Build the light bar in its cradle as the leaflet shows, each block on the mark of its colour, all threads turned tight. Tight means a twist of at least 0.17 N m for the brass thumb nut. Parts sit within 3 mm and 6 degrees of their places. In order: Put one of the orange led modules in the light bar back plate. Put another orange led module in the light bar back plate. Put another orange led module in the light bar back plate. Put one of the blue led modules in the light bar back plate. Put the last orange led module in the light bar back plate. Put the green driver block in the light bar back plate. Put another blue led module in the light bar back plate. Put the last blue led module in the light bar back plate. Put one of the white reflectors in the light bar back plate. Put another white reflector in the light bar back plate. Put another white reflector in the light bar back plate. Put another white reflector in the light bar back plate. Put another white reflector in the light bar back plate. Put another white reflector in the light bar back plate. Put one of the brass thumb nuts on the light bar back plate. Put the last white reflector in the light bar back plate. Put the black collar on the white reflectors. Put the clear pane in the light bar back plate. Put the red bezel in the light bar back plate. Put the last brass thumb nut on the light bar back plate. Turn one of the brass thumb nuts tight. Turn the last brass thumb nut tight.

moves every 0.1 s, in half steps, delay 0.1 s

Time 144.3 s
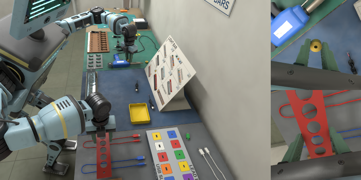C541 R469665361501600500599499516054e405603317 L493668520500600501574501433023e437609572

R468500607e540488530
R470500606e545486536
R469500604e548482544
R469500604e550482550
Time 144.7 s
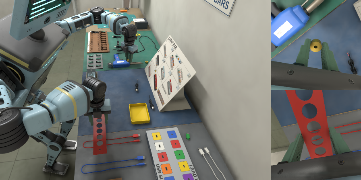C541 R462665384500600500599500516054e414600324 L493668520500600501574501433023e437609572

R467498605e551484554
R467500605e554486564
R467500605e553484573
R467500605
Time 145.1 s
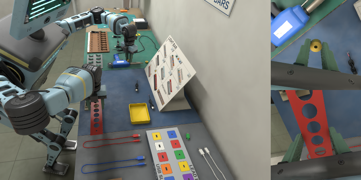C541 R455665407500600500599500516054e426596337 L493668520500600501574501433023e437609572

R467500605
R469498604
R469500604e537490592
R467500605e531488597
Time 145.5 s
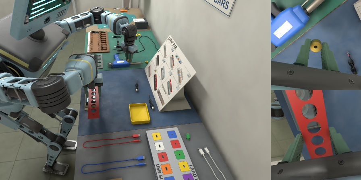C541 R447665430500600500599500516054e437594355 L493668520500600501574501433023e437609572

R467500605e525492599
R469502604e519498601
R471504600e512500599
R475516577
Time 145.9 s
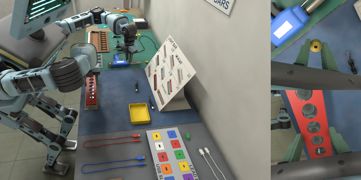C541 R440665453500600500599500516054e442592378 L493668520500600501574501433023e437609572

R485528549
R494526522
R499514506
R500510500
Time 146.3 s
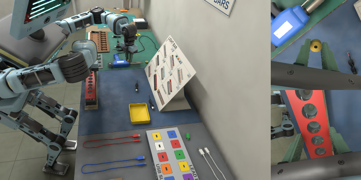C541 R437670465500600500599500516054e444595391 L493668520500600501574501433023e437609572

R499508498
R499508498
R502510499
R500510500
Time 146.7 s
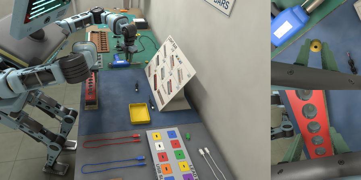C541 R436672465500600500599500516054e444596391 L493668520500600501574501433023e437609572

R500508500
R500506500
hold
R500500500500502500500
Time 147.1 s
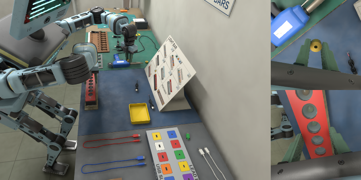C541 R437674465500600500599500516054e444597391 L493668520500600501574501433023e437609572

hold
hold
R500502500
R500506500
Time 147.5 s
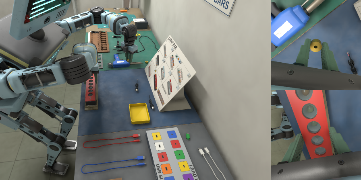C541 R437674465500600500599500515054e444597391 L493668520500600501574501433023e437609572

R500506500
R500504500500500500510
R500504500500500500507
hold
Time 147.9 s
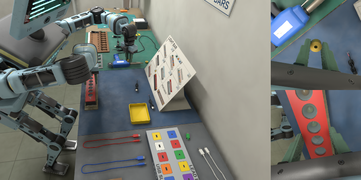C541 R437675465500600500599500515060e444597391 L493668520500600501574501433023e437609572

hold
hold
hold
R502472499
R505444496500504500500
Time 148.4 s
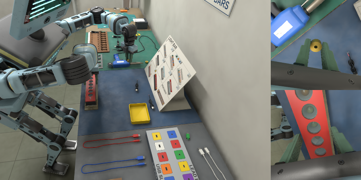C541 R436674465500600500599500515061e444598391 L493668520500600501574501433023e437609572

R516428478500522500500
R530430454500542500473
R545452430500550500500
R553482414500552500500e484482417
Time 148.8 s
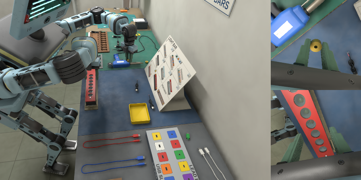C541 R441660458500600501600500494049e442590384 L493668520500600501574501433023e437609572

R558498408500552500500e481490416
R559500410500552500500e479496420
R559500410498552501500
R558500408498552501500
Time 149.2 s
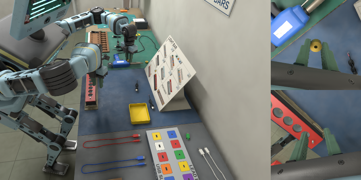C541 R456659436500600501587500452034e437588362 L493668520500600501574501433023e437609572

R558500408500552500500
R559500410499552498500
R559500410499552498500
R559500410499552498500e475502454
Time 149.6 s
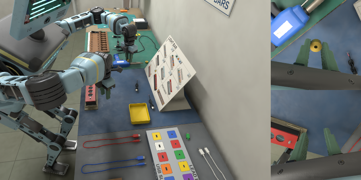C541 R467659418500600501566500425034e433590352 L493668520500600501574501433023e437609572

R558500408500552500500e478504461
R559500410500552500500e481504469
R559500410500552500500
R559498410499550498500
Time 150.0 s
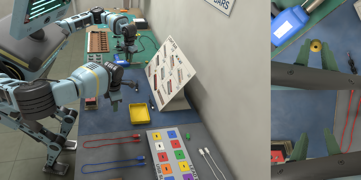C541 R480659398500600501531501405034e428591343 L493668520500600501574501433023e437609572

R558500408497550500500
R556502412498550501500
R547502426500542500500
R536500445499532498500
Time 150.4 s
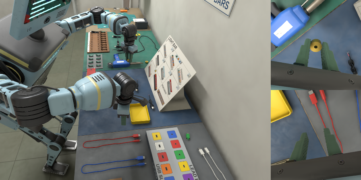C541 R492659379500600501494501400034e427594339 L493668520500600501574501433023e437609572

R518498471499518498500
hold
R500500500
hold
hold
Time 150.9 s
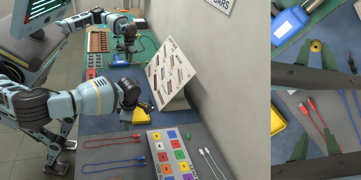C541 R496659373500600501483501401034e427595339 L493668520500600501574501433023e437609572

B501502506
B502504515
B504506527
B505508537
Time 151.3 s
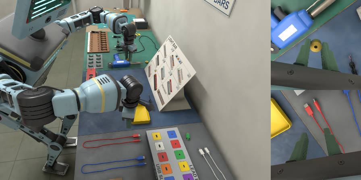C541 R500659381501600501487501401034e433595343 L491668527500600501577501436023e433609577

R501500502 B506511547
B508513556
B509515564
B509516569
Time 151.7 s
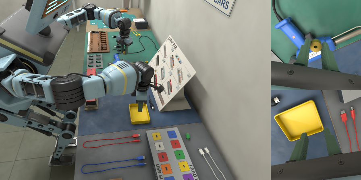C541 R512658407500600501501501400034e447595357 L483668550500600501585501448023e421609589

B509517574
B510518577
B510519579
B510519579
